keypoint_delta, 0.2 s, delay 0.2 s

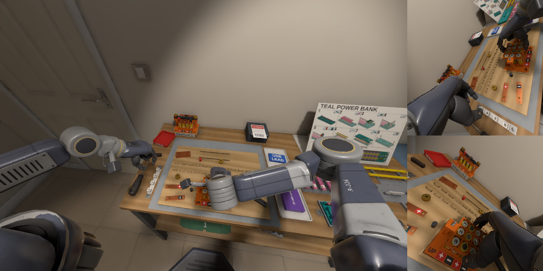R 46 538 260, 1 100 0, 12 0 99, 72, tips 15 3 125, 24 90 125, 6 90 125, -10 42 56, -22 42 51. L -217 455 307, 0 100 0, -71 0 -70, 11, tips 14 -29 124, 15 -66 126, 6 -43 74, -10 -40 66, -22 -40 59. Base. Camera 1461, 0 69 72, 100 0 0

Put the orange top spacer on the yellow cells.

R500500500502500514498500486t500518500i500492500m500490499r500500500l500500500 L500500500460500460541500540t501541498i500461498m500500499r500500500l500500500 B500500500
